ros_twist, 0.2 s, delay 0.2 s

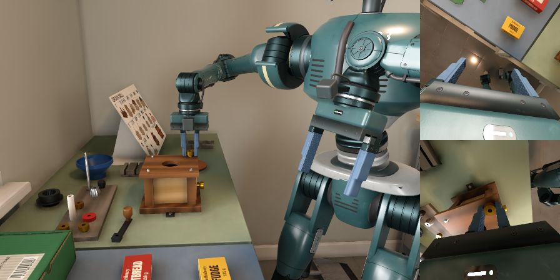R 240 -404 131, 0 0 -100, -69 72 0, 24. L 351 93 231, 30 -11 -95, -34 -94 0, 102. Base. Camera 845 333 444, -66 -70 -28, -73 68 0

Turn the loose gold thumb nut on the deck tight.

right_twist: {linear: {x: 0.000, y: 0.002, z: -0.005}, angular: {x: 0.03, y: 0.01, z: 1.62}}
right_gripper: {position: 0.034}
left_twist: {linear: {x: 0.000, y: 0.000, z: 0.000}, angular: {x: 0.00, y: 0.00, z: 0.00}}
left_gripper: {position: 0.102}
cmd_vel: {linear: {x: 0.000, y: 0.000}, angular: {z: 0.00}}
